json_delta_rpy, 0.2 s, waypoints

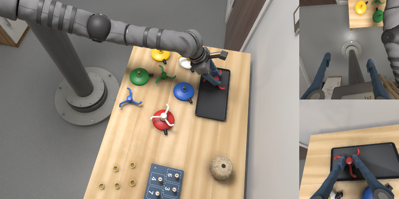R 841 -292 38, 57 -4 -82, -8 -100 0, 22. L 340 -4 327, 0 0 -100, -37 -93 0, 124. Camera 618 -812 874, -6 43 -90, 100 7 -3

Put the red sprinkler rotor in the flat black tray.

{"right": {"position": {"x": -0.8, "y": 0.5, "z": -2.0}, "rotation": {"roll": 0.0, "pitch": 0.1, "yaw": 0.0}, "grip": 0.31}, "left": {"position": {"x": 0.0, "y": -0.1, "z": 0.0}}}
